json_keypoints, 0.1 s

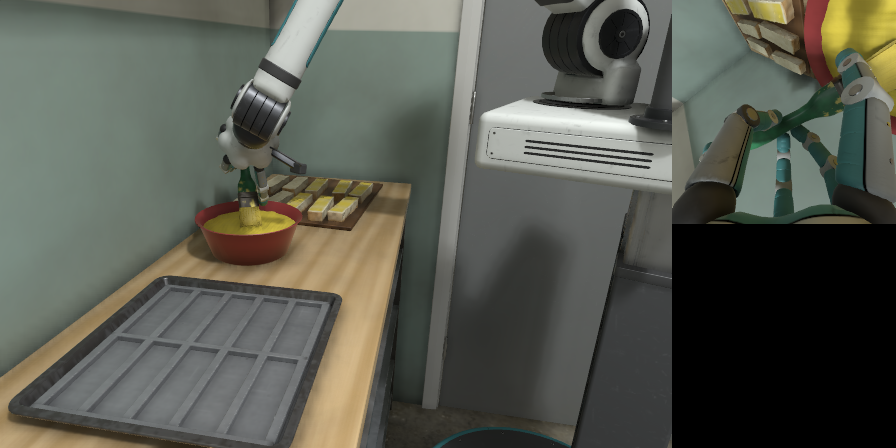R 617 198 999, 68 -57 -46, 65 76 0, 18, tips 0 -17 147, 89 -29 145, 10 13 146, -11 14 147, -96 -31 142. Base. Camera -24 902 1205, 49 -80 -34, -85 -52 2
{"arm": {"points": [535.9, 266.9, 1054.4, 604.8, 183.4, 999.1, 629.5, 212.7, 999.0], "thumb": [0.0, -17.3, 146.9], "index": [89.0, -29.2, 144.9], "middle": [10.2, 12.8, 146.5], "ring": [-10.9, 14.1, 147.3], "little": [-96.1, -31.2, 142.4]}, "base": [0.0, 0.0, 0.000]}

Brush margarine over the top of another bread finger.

{"arm": {"points": [542.4, 260.4, 1053.1, 616.1, 182.8, 997.7, 631.2, 200.6, 997.6], "thumb": [-1.0, 12.6, 126.0], "index": [89.8, -29.6, 145.0], "middle": [11.2, -9.0, 135.8], "ring": [-10.7, -9.2, 135.8], "little": [-95.8, -31.2, 142.5]}, "base": [-0.1, 0.1, 0.000]}
